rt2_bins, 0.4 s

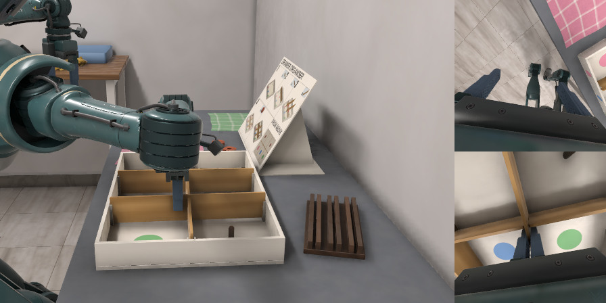R 285 -318 852, 1 -1 -100, -65 -76 0, 4. L 344 235 1025, 0 0 -100, 0 -100 0, 110. Base. Camera -395 -1098 1321, 69 65 -32, 69 -72 2

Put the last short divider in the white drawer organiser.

0 128 128 121 128 128 128 255 128 128 128 128 128 128 0 128 128 128
